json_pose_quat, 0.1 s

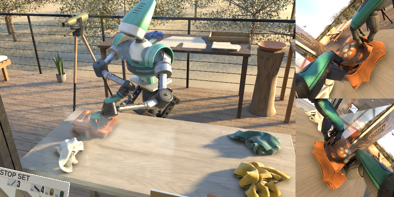R 440 169 870, 22 -11 -97, 93 -29 24, 3, tips 16 40 123, 22 59 127, 3 58 127, -13 51 122, -27 51 109. L 548 243 867, 6 -23 -97, -18 95 -24, 1, tips 18 -41 124, 22 -57 127, 4 -56 125, -13 -49 122, -27 -52 109. Base. Camera 1156 1541 1733, -54 -72 -45, -79 61 -4
{"right": {"position": [0.440, 0.169, 0.870], "rotation": [0.109, 0.801, 0.586, 0.056], "gripper": 0.003, "thumb": [0.016, 0.040, 0.123], "index": [0.022, 0.059, 0.127], "middle": [0.003, 0.058, 0.127], "ring": [-0.013, 0.051, 0.122], "little": [-0.027, 0.051, 0.109]}, "left": {"position": [0.548, 0.243, 0.867], "rotation": [0.017, -0.093, 0.988, -0.120], "gripper": 0.001, "thumb": [0.018, -0.041, 0.124], "index": [0.022, -0.057, 0.127], "middle": [0.004, -0.056, 0.125], "ring": [-0.013, -0.049, 0.122], "little": [-0.027, -0.052, 0.109]}, "base": [0.000, 0.000, 0.000]}

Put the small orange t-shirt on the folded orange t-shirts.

{"right": {"position": [0.439, 0.170, 0.867], "rotation": [0.112, 0.800, 0.586, 0.059], "gripper": 0.000, "thumb": [0.021, 0.077, 0.103], "index": [0.020, 0.034, 0.115], "middle": [0.005, 0.044, 0.119], "ring": [-0.012, 0.049, 0.121]}, "left": {"position": [0.547, 0.245, 0.863], "rotation": [0.017, -0.093, 0.988, -0.118], "gripper": 0.000, "thumb": [0.020, -0.076, 0.103], "index": [0.019, -0.032, 0.115], "middle": [0.004, -0.048, 0.120]}}
